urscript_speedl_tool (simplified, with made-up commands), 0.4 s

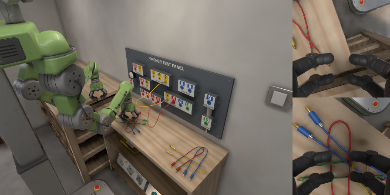R -156 753 965, 0 100 -1, -97 0 24, 25, tips 19 -21 131, 18 20 130, -18 20 131, -18 -20 131. L -392 676 1138, 0 100 0, -94 0 -34, 21, tips 18 18 130, 18 -18 131, -18 -18 131, -18 18 131. Base. Camera 805, -3 51 86, 100 6 0

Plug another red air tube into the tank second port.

right: speedl(in_tool([0.000, 0.001, 0.000, 0.00, 0.00, 0.00]), a=5)
right: rq_move(205)
right: set_thumb([0.000, 0.000, 0.000])
right: set_index([0.000, 0.000, 0.000])
right: set_middle([0.000, 0.000, 0.000])
right: set_ring([0.000, 0.000, 0.000])
left: speedl(in_tool([0.000, 0.000, 0.000, 0.00, 0.00, 0.00]), a=5)
left: rq_move(213)
left: set_thumb([0.000, 0.000, 0.000])
left: set_index([0.000, 0.000, 0.000])
left: set_middle([0.000, 0.000, 0.000])
left: set_ring([0.000, 0.000, 0.000])
set_base([0.002, 0.172, 0.000])
